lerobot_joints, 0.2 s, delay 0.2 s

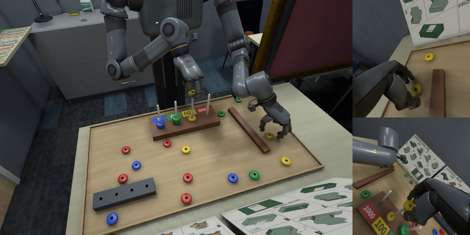R joints 18 18 -45 130 2 -100 40, 455 -19 194, 1 -1 -100, 97 26 0, 28, tips 17 24 124, 25 69 125, 6 69 124, -14 43 56. L joints 21 20 -26 85 -8 -85 75, 617 262 38, -1 0 -100, -69 -72 1, 47, tips 17 -15 124, 26 -78 125, 6 -79 125, -13 -40 66. Torso joints 704. Base. Camera 979 -208 631, -68 15 -72, 26 96 -4
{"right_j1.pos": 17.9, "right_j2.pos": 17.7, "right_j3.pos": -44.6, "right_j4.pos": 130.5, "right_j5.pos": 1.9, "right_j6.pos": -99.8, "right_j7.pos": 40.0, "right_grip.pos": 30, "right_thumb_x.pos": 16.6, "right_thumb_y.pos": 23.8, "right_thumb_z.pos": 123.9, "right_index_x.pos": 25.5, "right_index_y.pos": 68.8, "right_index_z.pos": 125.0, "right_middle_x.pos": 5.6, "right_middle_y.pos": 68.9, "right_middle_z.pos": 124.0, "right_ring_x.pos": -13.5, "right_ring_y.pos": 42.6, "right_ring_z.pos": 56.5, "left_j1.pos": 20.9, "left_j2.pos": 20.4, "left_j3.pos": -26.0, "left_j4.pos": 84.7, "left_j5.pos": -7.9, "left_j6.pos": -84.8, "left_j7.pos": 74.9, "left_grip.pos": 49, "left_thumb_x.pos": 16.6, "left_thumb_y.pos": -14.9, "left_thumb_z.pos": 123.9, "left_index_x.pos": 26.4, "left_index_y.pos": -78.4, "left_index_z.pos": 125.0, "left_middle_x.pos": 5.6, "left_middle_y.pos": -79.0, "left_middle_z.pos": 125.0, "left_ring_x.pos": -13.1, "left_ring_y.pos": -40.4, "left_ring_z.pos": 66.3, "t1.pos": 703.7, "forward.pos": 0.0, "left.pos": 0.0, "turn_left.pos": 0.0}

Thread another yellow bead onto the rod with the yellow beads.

{"right_j1.pos": 17.6, "right_j2.pos": 17.9, "right_j3.pos": -44.5, "right_j4.pos": 130.4, "right_j5.pos": 2.0, "right_j6.pos": -99.5, "right_j7.pos": 40.0, "right_grip.pos": 14, "right_thumb_x.pos": 18.3, "right_thumb_y.pos": 36.5, "right_thumb_z.pos": 121.5, "right_index_x.pos": 24.5, "right_index_y.pos": 61.7, "right_index_z.pos": 123.5, "right_middle_x.pos": 5.6, "right_middle_y.pos": 64.2, "right_middle_z.pos": 122.5, "right_ring_x.pos": -13.4, "right_ring_y.pos": 42.6, "right_ring_z.pos": 56.4, "left_j1.pos": 20.8, "left_j2.pos": 20.4, "left_j3.pos": -26.1, "left_j4.pos": 84.6, "left_j5.pos": -8.0, "left_j6.pos": -84.4, "left_j7.pos": 75.1, "left_grip.pos": 46, "left_thumb_x.pos": 16.6, "left_thumb_y.pos": -17.9, "left_thumb_z.pos": 123.9, "left_index_x.pos": 26.4, "left_index_y.pos": -75.4, "left_index_z.pos": 125.0, "left_middle_x.pos": 5.6, "left_middle_y.pos": -75.0, "left_middle_z.pos": 125.0, "left_ring_x.pos": -13.2, "left_ring_y.pos": -40.5, "left_ring_z.pos": 66.0, "t1.pos": 703.7, "forward.pos": -0.1, "left.pos": 0.0, "turn_left.pos": 0.0}
